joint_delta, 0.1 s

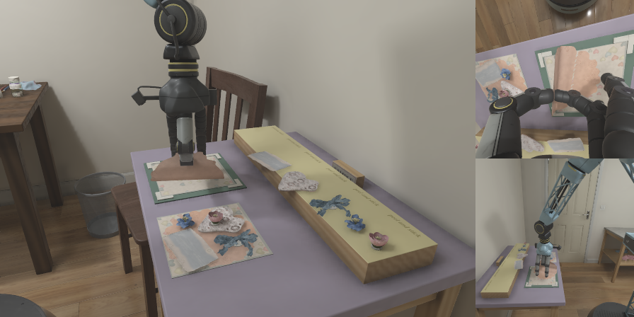R joints -32 49 -33 110 30 31 -108, 672 24 62, 0 -17 -99, -1 99 -17, 0, tips 0 -12 157, 30 94 177, 0 6 160, -30 94 176. Torso joints 557. Base. Camera 708 -638 373, 10 90 -42, 99 -10 1

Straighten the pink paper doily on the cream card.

R522488516499506508483500t500507496i500501500m500488492r500501500 B500500500
